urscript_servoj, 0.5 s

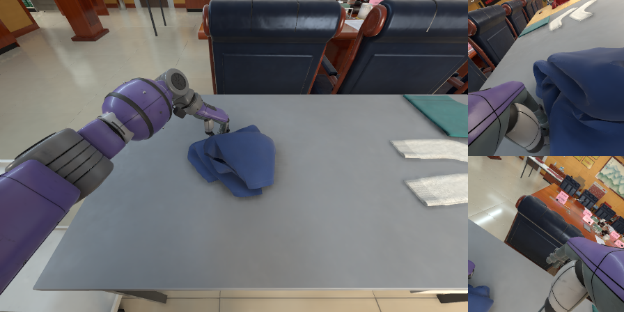R joints 148 34 -65 81 -103 106 -137, 564 -163 1216, 0 0 -100, 100 0 0, 96, tips 15 -12 123, 21 106 124, 4 106 125, -13 107 122. L joints 98 16 -58 48 89 -71 -48, 638 48 776, -13 -5 -99, -35 94 0, 0, tips 15 -38 124, 22 -50 125, 4 -48 124, -12 -47 122. Torso joints 328. Base. Head 0 49. Camera 191 0 1206, 66 0 -75, 0 -100 0
servoj([2.5787, 0.5993, -1.1307, 1.4194, -1.8019, 1.8530, -2.3931]) # right
rq_move(0) # right
set_thumb([0.015, -0.012, 0.123]) # right
set_index([0.021, 0.106, 0.124]) # right
set_middle([0.004, 0.106, 0.125]) # right
set_ring([-0.013, 0.107, 0.122]) # right
servoj([1.7190, 0.2862, -1.0118, 0.8309, 1.5518, -1.2307, -0.8430]) # left
rq_move(255) # left
set_thumb([0.015, -0.038, 0.124]) # left
set_index([0.022, -0.050, 0.125]) # left
set_middle([0.004, -0.048, 0.124]) # left
set_ring([-0.012, -0.047, 0.122]) # left
set_torso([0.328])
set_base([0.000, 0.000, 0.0000])
set_head([-0.0012, 0.8482])

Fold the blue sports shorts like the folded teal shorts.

servoj([1.7516, 0.3200, -1.0053, 0.9037, 1.5160, -1.2268, -0.7737]) # left
set_thumb([0.019, -0.072, 0.107]) # left
set_index([0.019, -0.028, 0.115]) # left
set_middle([0.005, -0.039, 0.120]) # left
set_ring([-0.012, -0.048, 0.122]) # left
